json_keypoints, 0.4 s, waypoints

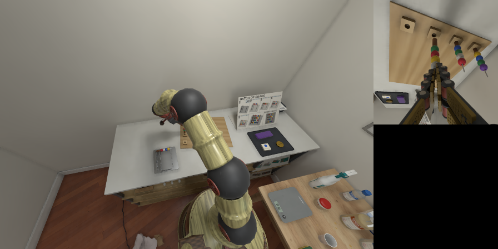R 669 88 993, 16 -55 -82, 96 27 1, 1. Base. Head -11 51. Camera 55 180 1745, 62 -12 -78, -19 -98 0
{"arm": {"points": [649.4, 154.1, 1091.8, 658.4, 85.5, 993.2, 678.9, 91.2, 993.3]}, "base": [0.0, 0.0, 0.000], "head": [-0.191, 0.882]}

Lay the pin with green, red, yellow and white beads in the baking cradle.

{"arm": {"points": [645.1, 138.0, 1225.8, 650.2, 91.1, 1115.0, 669.6, 95.9, 1115.7]}, "base": [0.2, 0.0, 0.000]}
